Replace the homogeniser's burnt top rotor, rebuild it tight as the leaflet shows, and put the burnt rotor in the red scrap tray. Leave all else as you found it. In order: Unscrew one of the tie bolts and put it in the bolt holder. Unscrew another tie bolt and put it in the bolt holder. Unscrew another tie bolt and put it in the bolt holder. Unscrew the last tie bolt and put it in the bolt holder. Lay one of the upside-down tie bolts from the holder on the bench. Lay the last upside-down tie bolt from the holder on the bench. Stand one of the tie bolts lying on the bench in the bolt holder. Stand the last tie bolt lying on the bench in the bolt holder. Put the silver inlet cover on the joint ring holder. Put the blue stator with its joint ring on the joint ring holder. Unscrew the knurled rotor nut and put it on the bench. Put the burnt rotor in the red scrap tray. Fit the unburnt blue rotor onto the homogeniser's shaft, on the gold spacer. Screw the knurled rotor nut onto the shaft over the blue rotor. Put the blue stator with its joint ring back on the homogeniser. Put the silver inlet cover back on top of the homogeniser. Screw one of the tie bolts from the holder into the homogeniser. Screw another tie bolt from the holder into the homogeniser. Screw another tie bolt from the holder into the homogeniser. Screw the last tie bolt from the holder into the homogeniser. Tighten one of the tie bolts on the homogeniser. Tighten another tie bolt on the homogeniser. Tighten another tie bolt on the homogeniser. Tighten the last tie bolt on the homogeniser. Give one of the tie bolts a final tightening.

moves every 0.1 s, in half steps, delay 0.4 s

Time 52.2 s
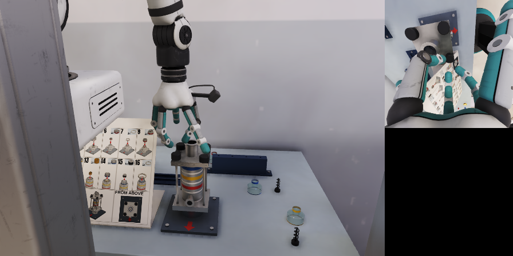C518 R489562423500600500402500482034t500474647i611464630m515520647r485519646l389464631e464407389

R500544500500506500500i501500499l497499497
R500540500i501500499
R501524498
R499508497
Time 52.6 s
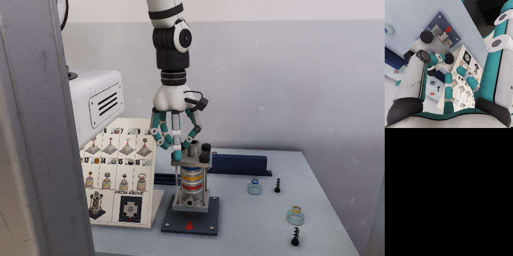C518 R489566423500600500403500523036t500474647i612463630m515521647r485521646l389464631e467409393

hold
hold
hold
hold
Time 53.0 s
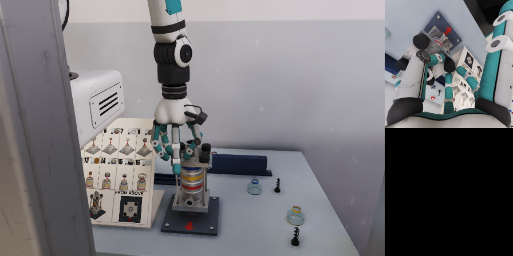C518 R489572423500600500403500524036t500474647i611464631m515521647r485521646l389464631e470413397

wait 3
Rt500502500m499498500l499499498
Rt500506500m497496500r503497501
Rm496495500r505494501
Rt500506500m496495500r503496500l497499497
Rt500505499m497496499r504495499
Rt500506497i501500499m496495497r504494497l497499497
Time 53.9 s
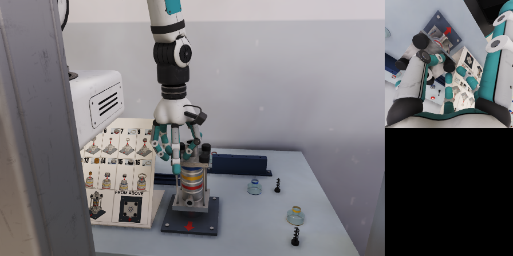C518 R489572423500600500403500524033t500476647i611464631m514519647r485521647l390464632e470412397

Rt500514492i499501501m492489493r508489493l499500500
Rt500520488i495501504m489484489r510486490l503501503
R499496497t500514492i493502505m493488493r507490494l506502505
R499476497t500512493i494502505m494490494r506492495l506502505
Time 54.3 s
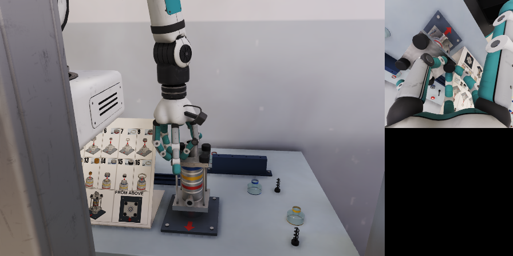C518 R489572423500600500403500524022t500481647i611464631m511516647r489515647l391464632e470413397

R501450498i497501502l506502505
R501418498i499500500
R499396497
R499384497t500514492i496501502m493489493r507491494l502501501
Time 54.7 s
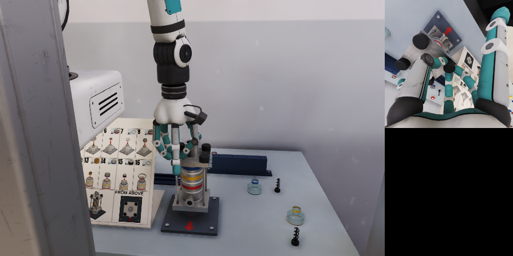C518 R489570423500600500403500524019t500482646i601467639m510515646r490514646l395466636e469411396

R501384498t500516491i494502504m492487492r508490493
R504390502t500518489i493502504m491485490r509488491l502501501
R506398506499502502500i495502503r510487491l504502503
R512420511499508502500l505502503
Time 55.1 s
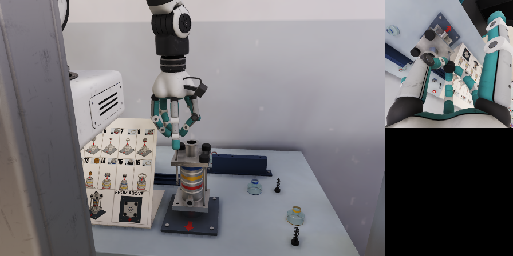C518 R489550423500600500403500524019t500482646i599468640m510515646r490514646l400467640e457401379

R524446519500514500500t500519488i498501501m490484489l504501502
R541470538498522499500t500517489m491486490r509489492l501500501
R559484555497532501500t500513493i498501501m494489493r506492495l502501501
R568500564499538502500l501500500
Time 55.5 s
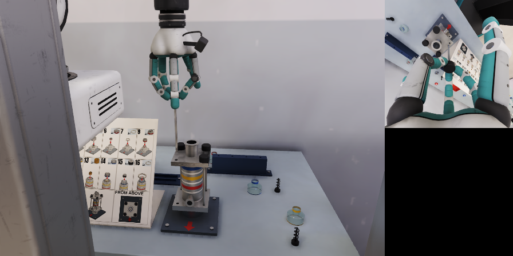C518 R490529424500600501404500526019t500482646i593470644m510515646r490513645l404469642e445397364

R570510565502538501500t500515491m492487492r508490493l499499499
R557516554501534498500t500518489i499500500m491485490r509488491l501500500
R547518543501528498500t500520488m490484489r510487491l502501501
R553526549501532498500t500520487i499500500m489483488r510486490
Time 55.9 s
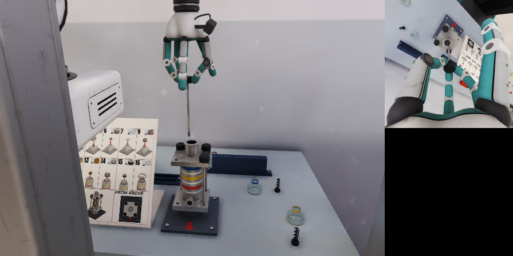C518 R501525435500600499412500547019t500482646i591471645m511515646r490514646l407470644e452399372

R570536565501540498500t500516491i499500500m492486492r508490494l503501501
R582544576500548500500t500515491m492487492r507490494
R588546581502550501500t500517489m491485490r509488492l502501501
R588546581503550499500t500519488m490483489r510487490
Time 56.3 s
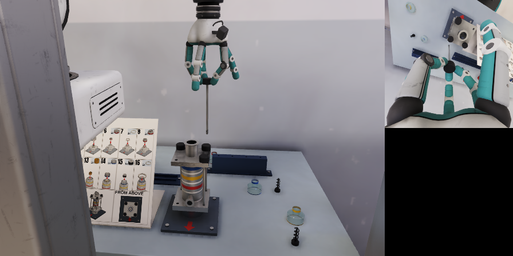C518 R513529446500600500425500567019t500483646i589471645m511515646r491513645l408470644e462404384

R586546580502552496500t500520487m489483488r510486489l501500500
R586546580501552498500r510486490
R586544580501550498500m489482488
R582542576501548498500t500521487r510486490
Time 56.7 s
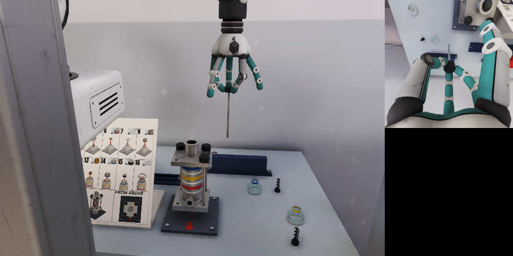C518 R529538461499600499450500586019t500483645i589471645m511515646r491514646l410471645e474414397

R576540570504544497500
R564544559504538497500
R547554543501528498500
R527558526501518498500
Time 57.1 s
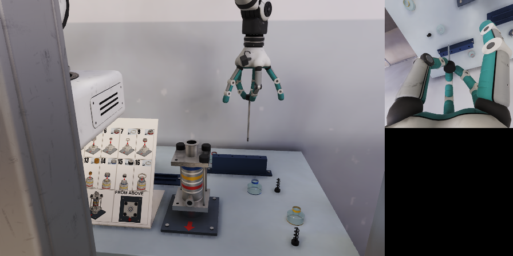C518 R550549481499600499489501599018t500483645i589471645m511515646r491514645l411471645e490439414

R509554512
R501534503
R498514499t500515492m492486492r507490494l501500501
Rt500514492m492487492r507491494
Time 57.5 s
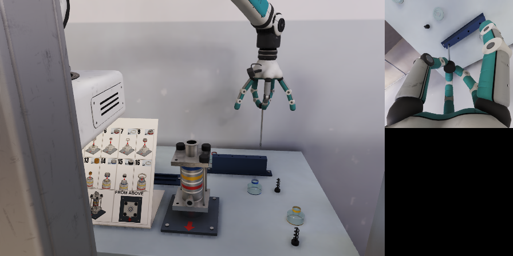C518 R561561491499600499511501599018t500483645i589471645m511515646r491514645l411471645e497461420

hold
R496496498r506491494l500501500
hold
hold
